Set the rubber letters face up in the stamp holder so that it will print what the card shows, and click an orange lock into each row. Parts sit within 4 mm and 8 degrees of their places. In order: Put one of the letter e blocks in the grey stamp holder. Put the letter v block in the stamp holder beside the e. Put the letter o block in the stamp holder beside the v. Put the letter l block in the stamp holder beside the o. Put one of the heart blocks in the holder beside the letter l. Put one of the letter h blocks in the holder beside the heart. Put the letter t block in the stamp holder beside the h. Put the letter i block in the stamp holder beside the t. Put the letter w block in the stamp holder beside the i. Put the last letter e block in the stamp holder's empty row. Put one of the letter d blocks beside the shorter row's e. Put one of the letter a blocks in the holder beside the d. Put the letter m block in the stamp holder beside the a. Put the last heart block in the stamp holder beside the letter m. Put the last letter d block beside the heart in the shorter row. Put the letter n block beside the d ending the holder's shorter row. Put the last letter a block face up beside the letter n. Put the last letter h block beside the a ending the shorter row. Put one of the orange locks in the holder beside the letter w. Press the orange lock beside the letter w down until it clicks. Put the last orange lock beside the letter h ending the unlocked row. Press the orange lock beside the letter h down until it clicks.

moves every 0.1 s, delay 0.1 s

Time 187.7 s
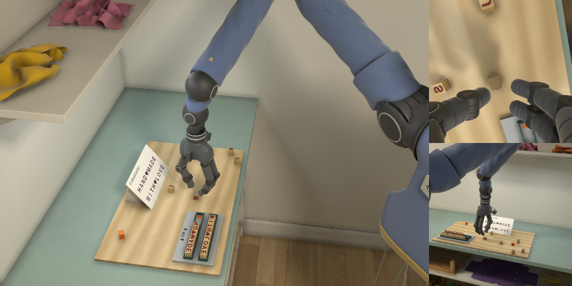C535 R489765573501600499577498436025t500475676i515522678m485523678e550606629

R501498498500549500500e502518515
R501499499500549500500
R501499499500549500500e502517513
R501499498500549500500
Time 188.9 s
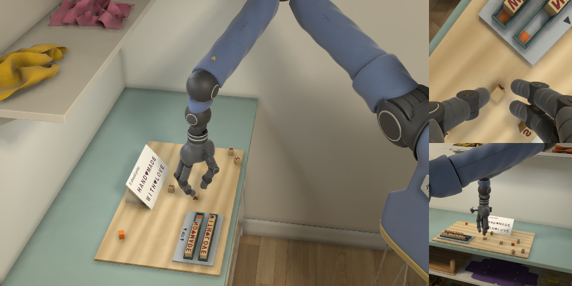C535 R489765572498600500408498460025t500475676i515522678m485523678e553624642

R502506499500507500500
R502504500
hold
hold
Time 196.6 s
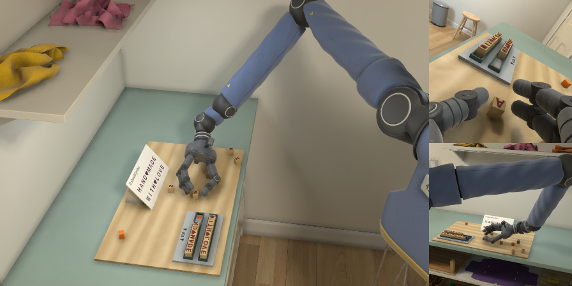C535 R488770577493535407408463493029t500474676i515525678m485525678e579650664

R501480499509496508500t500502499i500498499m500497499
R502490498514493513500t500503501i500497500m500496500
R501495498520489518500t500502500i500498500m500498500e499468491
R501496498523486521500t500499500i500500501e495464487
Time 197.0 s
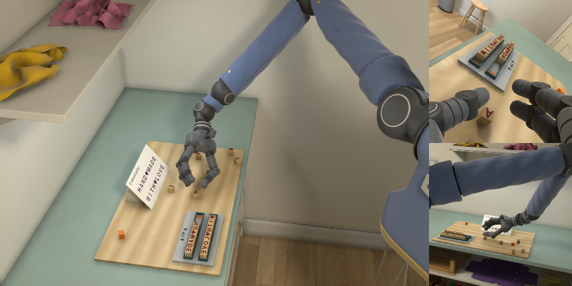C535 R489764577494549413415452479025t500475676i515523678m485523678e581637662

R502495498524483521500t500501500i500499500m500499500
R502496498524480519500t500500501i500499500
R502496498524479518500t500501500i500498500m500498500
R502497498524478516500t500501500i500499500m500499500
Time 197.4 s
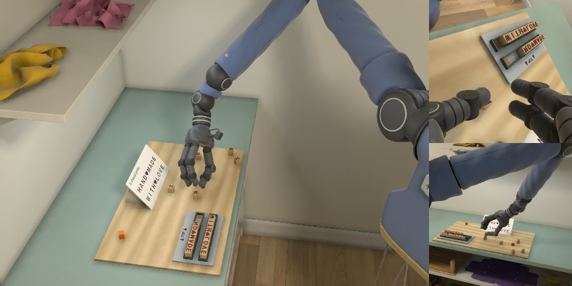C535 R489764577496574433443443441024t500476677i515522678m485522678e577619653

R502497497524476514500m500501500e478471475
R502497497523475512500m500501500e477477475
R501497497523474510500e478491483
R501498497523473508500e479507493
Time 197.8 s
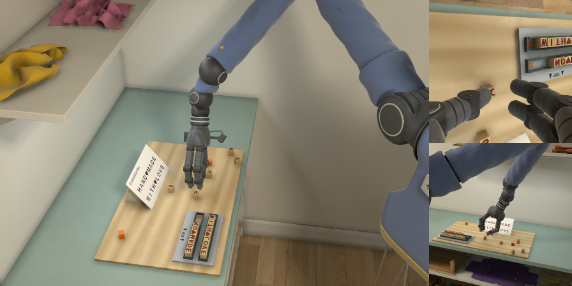C535 R489764577498592462481462409023t500477676i515522678m485522678e568609643

R502498497521473506500e478520499
R502499498519474504500e476524500
R502503498515478502500e474515493
R501507498510483501500
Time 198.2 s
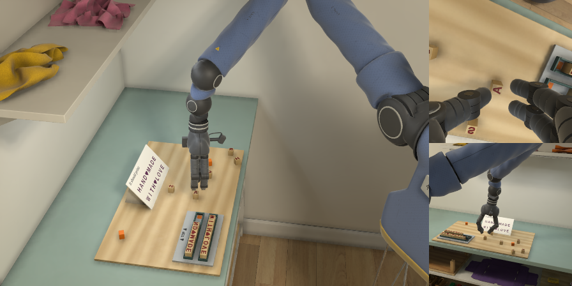C535 R489764577499599489522490403023t500477676i515522678m485522678e559615642

R501508498505490500500
R501506499502496500500
hold
R502500500
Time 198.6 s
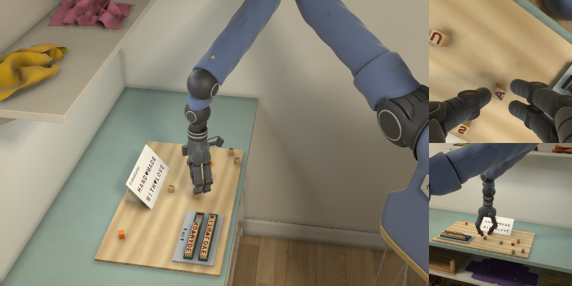C535 R489767577500600497535497406023t500477676i515522678m485522678e555615639

hold
hold
R500502499500502500500
R500506500500503500500
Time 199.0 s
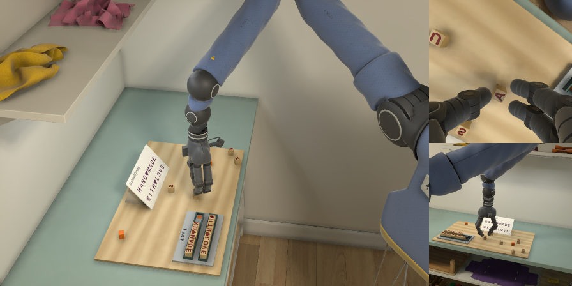C535 R489768577500600496534497406023t500477676i515522678m485522678e554616639

R500510500501503500500
R501511500t500504500i500496500m500496500
R502509499t500505500i500495500m500495500
R501505499t500505500i500495500m500495500
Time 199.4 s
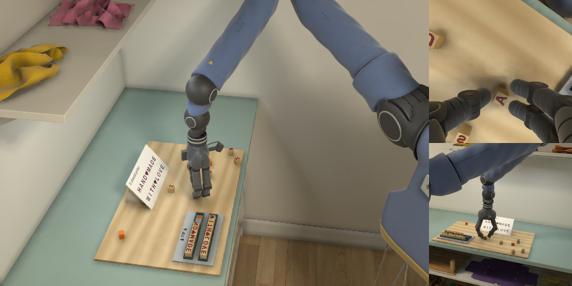C535 R489773577500600497531497405019t500479677i515520678m485520678e552619639

Rt500505500i500495500m500495500
Rt500501500i500499500m500499500
Rt500502499i500498499m500497499
Rt500504498i500498499m500496498
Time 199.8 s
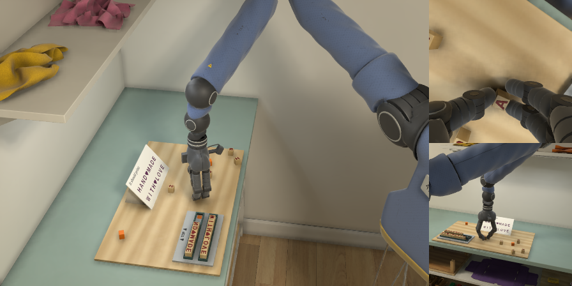C535 R489774577500600497531497405012t500482677i515515678m485517679e551620639

R501498499t500505498i500497499m500495498
R501492498500498501500t500507497i500496498m500494497
R502485496499495501500
R502475491499487500500t500507498i500497499m500492498
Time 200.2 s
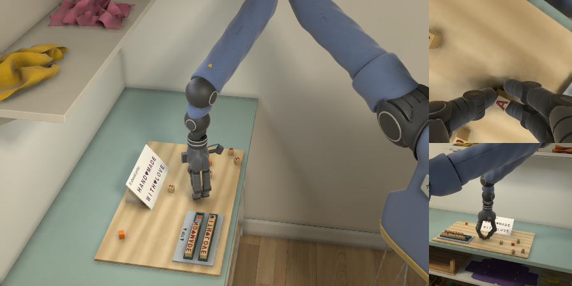C535 R489772576499600497533497406008t500484676i515512676m485517678e553618639

R501471485500479499500m500492498
R501479480500471499500
R501490477499466499500i500499500m500490497e488487483
R501497476498465500500e485490481
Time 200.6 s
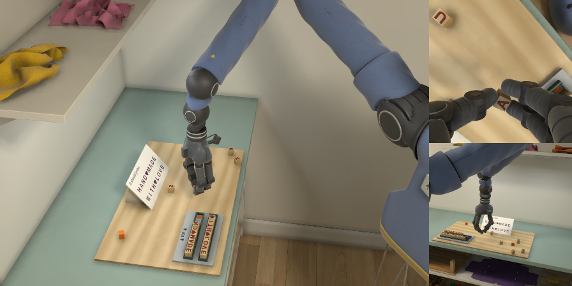C535 R489763569502600496564496423006t500485676i515510676m485518678e550610632

R501498475498464500500
R502498476499464499500
R502498475499464499500
R502499475498464499500
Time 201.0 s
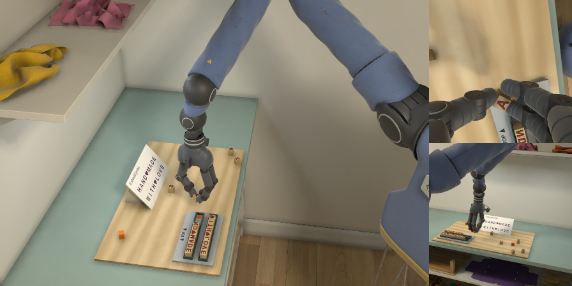C535 R489762559505600496594494467006t500485676i515509676m485517679e543604621

R501499476498465499500
R501499480499470499500
R501500483500476499500
R501505487499485500500
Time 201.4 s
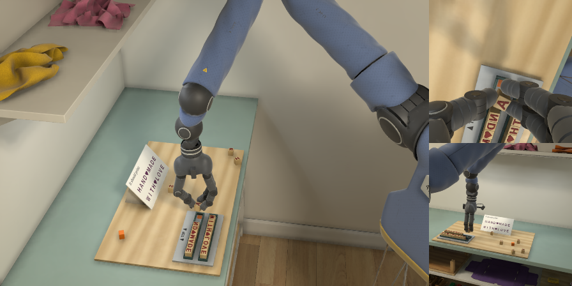C535 R489763550508600498598492516006t500485676i515509676m485517679e535600609

R501511491499493500500e487506490
R501512494
R500509494
R501505496
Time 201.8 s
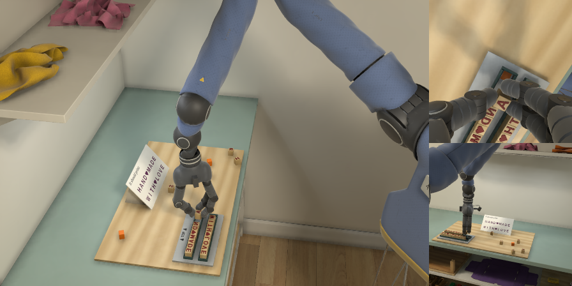C535 R489768546509600499596491526006t500485676i515509676m485517679e531602605

hold
hold
R501498500
hold
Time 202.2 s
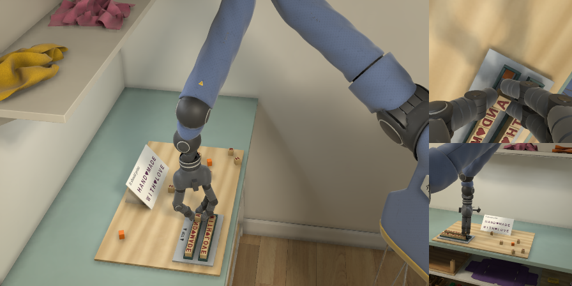C535 R489769545509600499596492526006t500485676i515509676m485517679e530602605

R500500498500497500500
R500501497500495499500
R500502497i500499500m500489496
R500502497500499500500
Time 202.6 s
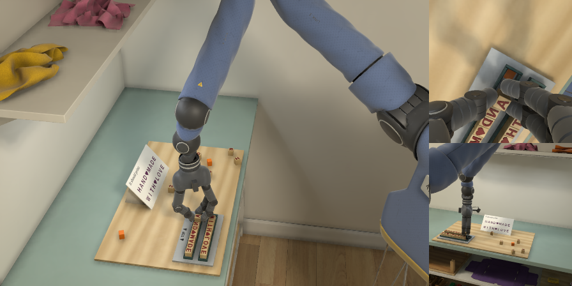C535 R489769545510599499595491530006t500485676i515509676m485517679e529602603

R501502497
R501501498
hold
hold
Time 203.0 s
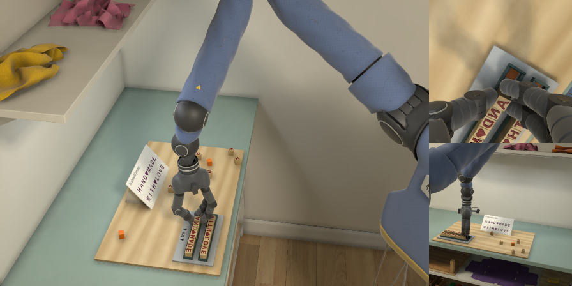C535 R488771544510599499595491530006t500485676i515508676m485517678e528603602

hold
Rt500503499m500495498
R501498499t500501500m500499500
Rt500499500i500502500m500501500
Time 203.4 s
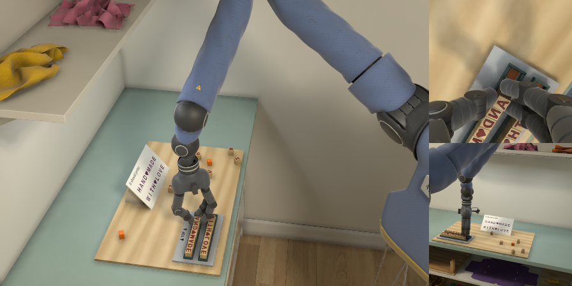C535 R488771544510600499595491530006t500484676i515508676m485517678e528603602

Rt500497500i500503500m500503500
Ri500504500
Rt500498499
Rt500499500m500501500
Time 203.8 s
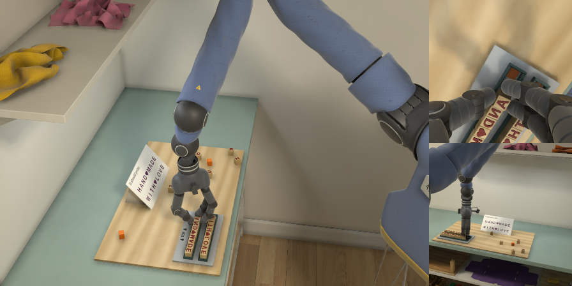C535 R488771544510600499595491530012t500482676i515512676m485520679e528603602

hold
R502495499m500501500
R502488500
R501481500t500497500i500506501m500502500
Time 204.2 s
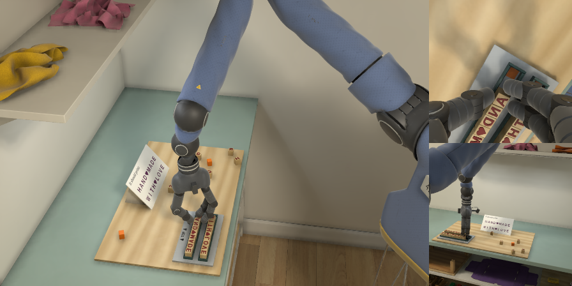C535 R489769544510599499595491530014t500481676i515513676m485521679e529602603

R502477501i500507502
R505480509501504500500t500497500i500507501m500501499
R510489521501508500500i500504501
R516497535502513500500i500503501
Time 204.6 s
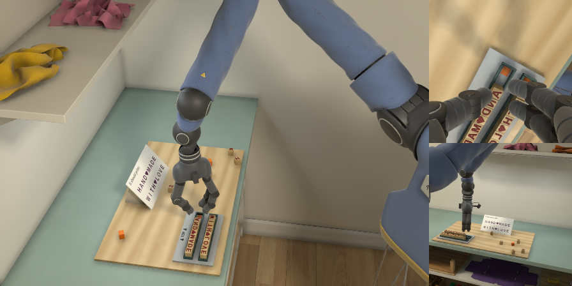C535 R490761548509600499597491524021t500477676i515520677m485522678e536598609

R522500548503518501500e529505536
R525499554503521501500e533490524
R527498557503522500500e534485519
R527497559504523500500e535491523
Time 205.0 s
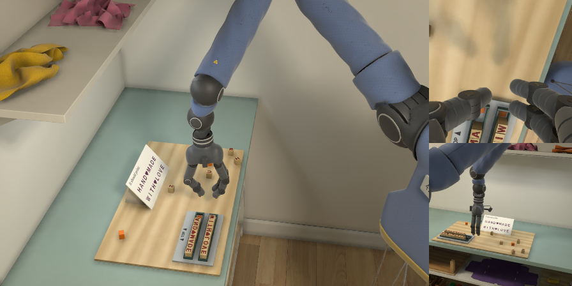C535 R500762571508600499600492495022t500477676i515521678m485522678e551595621

R528498560504523499500e537497526
R528499562504524499500e536496522
R528499563505524499500
R528498562505524499500
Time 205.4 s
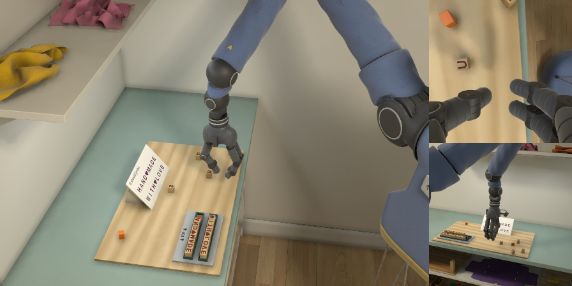C535 R512762598509600501591492460022t500477676i515521678m485522678e569592632

R527498560504523498500
R524499554503520498500
R518505541503515499500e516508514
R512510527503510499500
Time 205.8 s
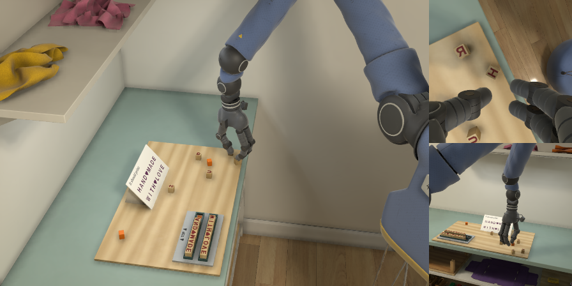C535 R522763620511599501575492434022t500477676i515521678m485522678e581591637

R507511513502505499500
R502508504501502500500
hold
hold
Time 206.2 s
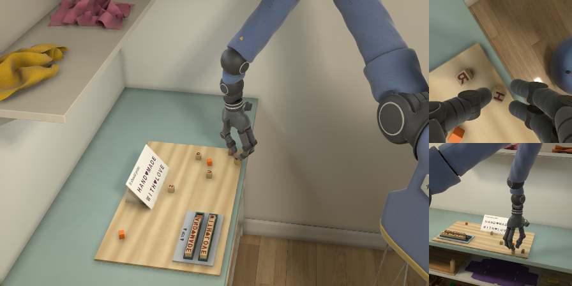C535 R523767624512599502571493430022t500477676i515521678m485522678e581594640

hold
hold
R501503500500498500500
R501507500500497500500
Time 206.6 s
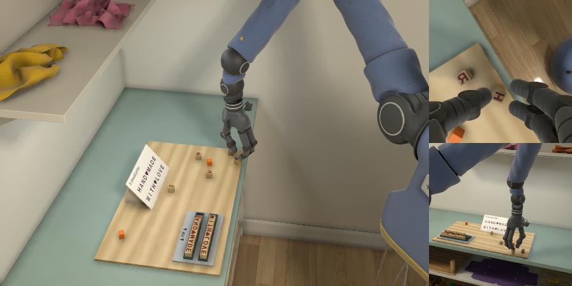C535 R523768624512599502572493431022t500477676i515521678m485522678e580595640

R500511500
R500512499500499500500t500504500i500496500m500497500
R501509499i500495500m500491500
R502505499t500504500i500495500m500496500
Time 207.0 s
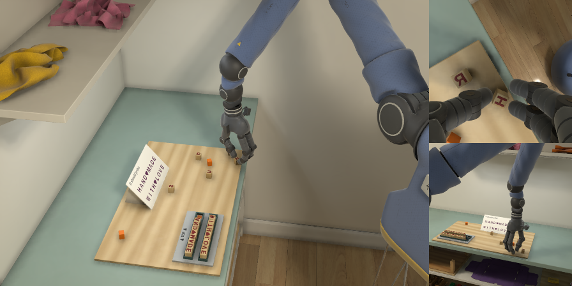C535 R523773624512599502574492433016t500480676i515519678m485519678e577599641

Rt500504500i500495500m500496500
Rt500499500i500499500m500501500
Rt500502499i500499499m500497499
Rt500504498i500498498m500495498
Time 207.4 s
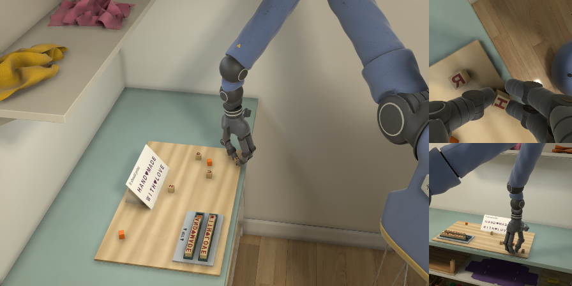C535 R523773624512599502574492433013t500481676i515515678m485517678e577599641

R500498499t500506498i500497499
R499492496500499500500t500507497i500496498m500494498
R497485491500497500500t500506498i500497499
R491474478500491500500t500506498i500497499m500493498
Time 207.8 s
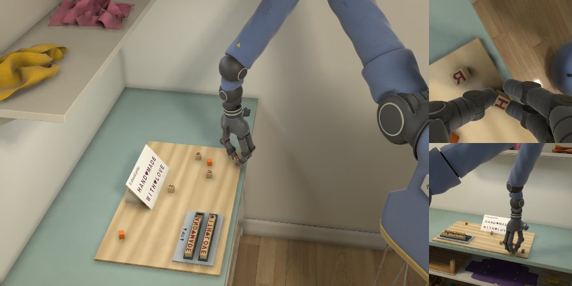C535 R522771622512599502575492434008t500484675i515511676m485517678e577597640

R485467464500486499500
R480474452499482499500e479493484
R476487444499479499500m500491497e467503484
R475496444499478499500e461510484
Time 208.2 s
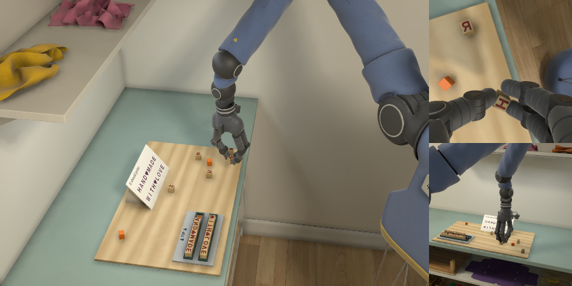C535 R513761603512599505589491456007t500484675i515510675m485517678e569593633

R477499447499479499500e463518491
R478499448498480499500e463518490
R479499449498481499500
R479498450499481499500
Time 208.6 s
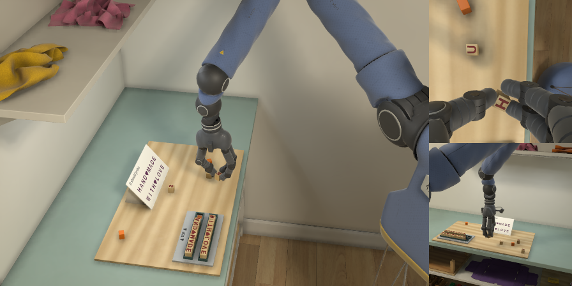C535 R503761580513599508598489486007t500484675i515510675m485517678e552598625

R479498450499481500500e463509473
R479499451499481500500e466522485
R481500456498483500500e470520485
R483501462498485499500e472508475
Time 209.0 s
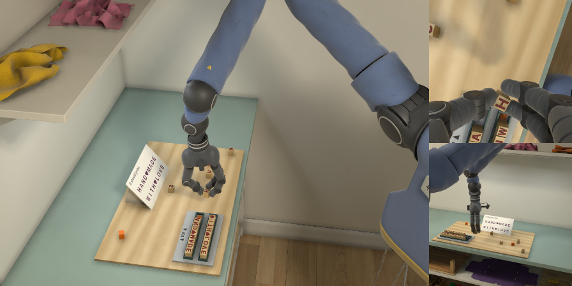C535 R494761560511599511598487513007t500484675i515510675m485517678e537603614

R488508471499490500500e475506475
R495516481499495500500
R499516490499498501500
R500510495
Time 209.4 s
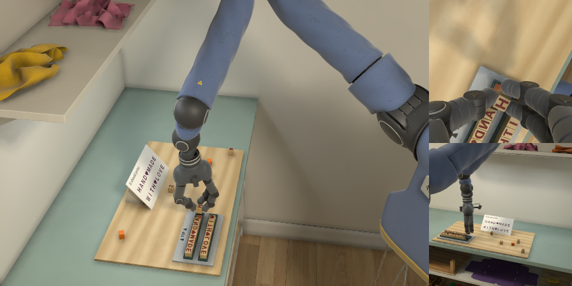C535 R490767550511599511596487524007t500484675i515510675m485517678e528605605

R501504497
hold
R501499499500500500500
hold
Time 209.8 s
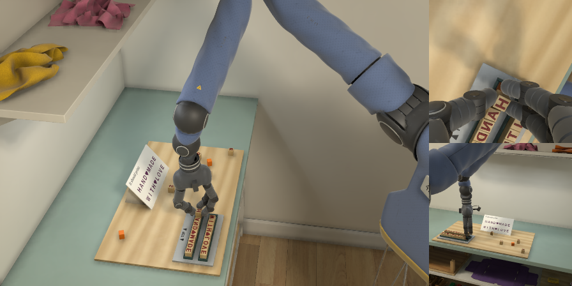C535 R490768550511599511596487524007t500484675i515510675m485517678e527606604

hold
R501500499500498500500
R501501498499495499500
R501502497
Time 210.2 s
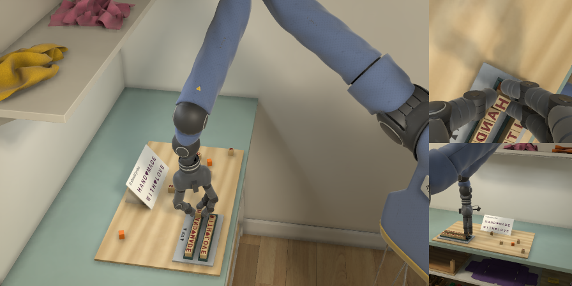C535 R489769549511599511595486527007t500484675i515510675m485517678e526606603

R501503497500498500500
R501503497
R501501497
hold
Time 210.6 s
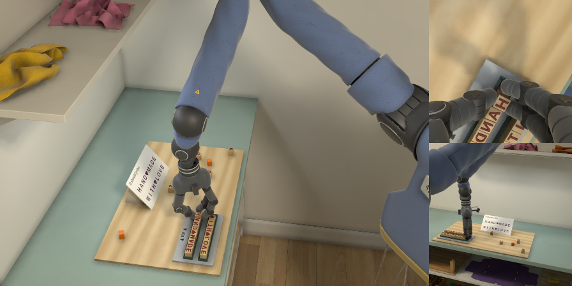C535 R489771548511599511595486529007t500484675i515510675m485517678e525607602

hold
Rt500504499m500492497
Rt500501500m500497499
Rt500499500i500501500m500501500
Rt500498500i500502500m500502500
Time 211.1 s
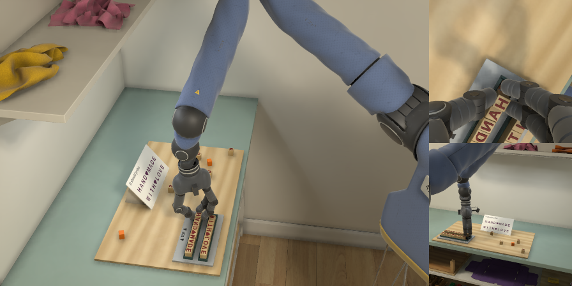C535 R489771548511599511595486529008t500483676i515510675m485517678e525607602

Ri500503500m500502500
Ri500502500
R501498499
R501493499
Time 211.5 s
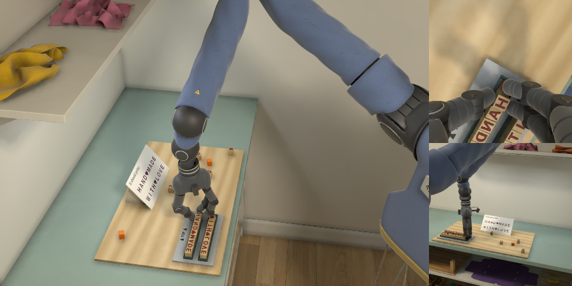C535 R489771548511599511595486529012t500481676i515512675m485519678e525607602

R501486499t500498500i500504501m500503500
R501481500500501500500t500497500i500507501
R499480499500502500500t500496500i500507502
R488486496499509500500i500506501
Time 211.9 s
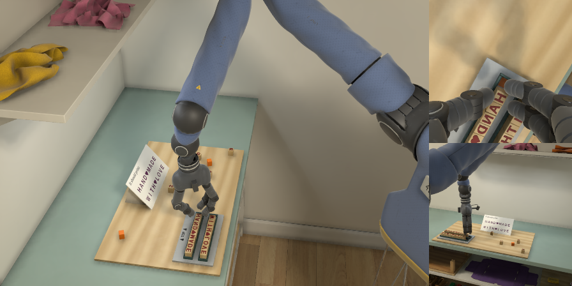C535 R489765548511599511595486528017t500479676i515517676m485521678e528603603

R475494492499517501500i500504501
R460499488498527502500i500502501
R447499484498535503500
R440498482498540504500
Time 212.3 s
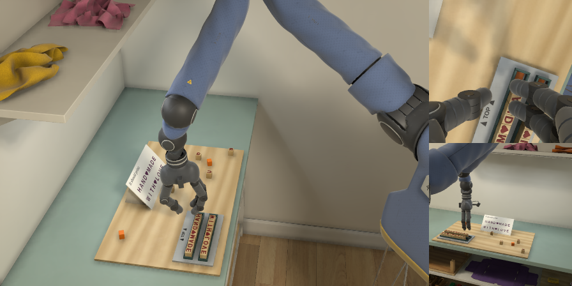C535 R475763544511599505599489497022t500477676i515521678m485522678e524608601

R438498481498542505500t500500501
R439498481499542506500
R443498482500540506500
R455502485500531505500
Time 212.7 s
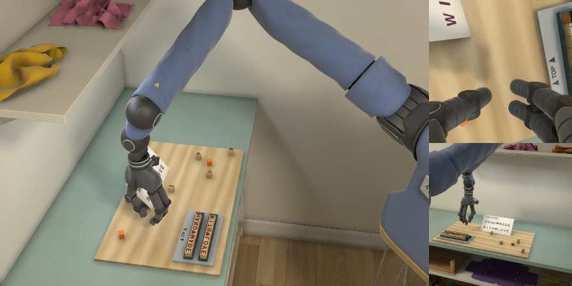C535 R448763536506600498580494440022t500477677i515521678m485522678e515616595

R469507490500522504500
R484509495500512503500
R495508498
R500504499500501501500
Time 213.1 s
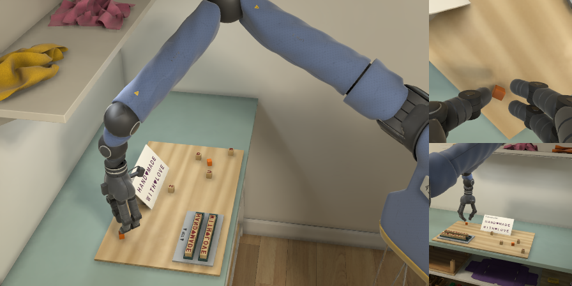C535 R436767532502600497560497420022t500477677i515521678m485522678e511621591

R501500499
hold
hold
R502502500500500501500
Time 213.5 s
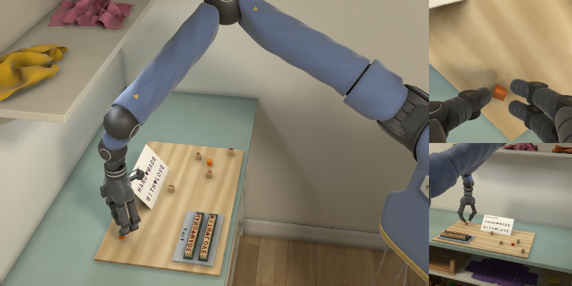C535 R436768532501600497559497420022t500477677i515521678m485522678e511622591

R501506500
R501510500499501501500
R501511499t500505500i500496500m500496500
R502509500t500506500i500495500m500495500
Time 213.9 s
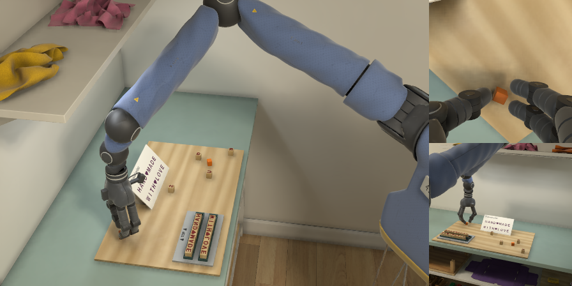C535 R436772532500600497559497419020t500478677i515521678m485521678e510624591

R501505500t500506500i500495500m500495500
Rt500505500i500495500m500495500
R502499499t500502499i500499500m500499500
Rt500504498i500498499m500497499
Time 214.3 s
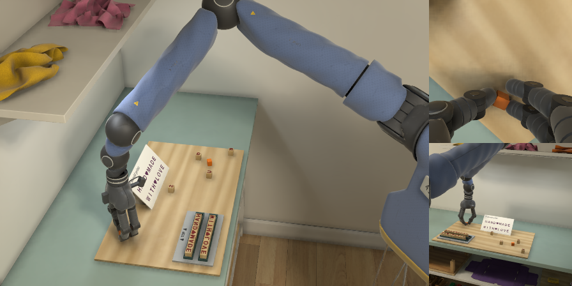C535 R436774532500600497559497419011t500483677i515515678m485518679e509625591

Rt500505497m500496498
R501498500t500506498i500497499m500494498
R504492501500498500500t500507497i500496498m500493497
R511484503500494500500m500492497
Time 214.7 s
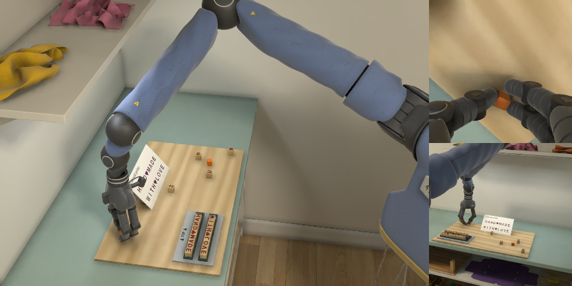C535 R436773532500600497560497420008t500485676i515513677m485518678e510624592

R525473507500487500500t500507498i500497499m500491497e515487518
R541467512500479500500
R554473516499472499500
R562486520499467499500m500490497
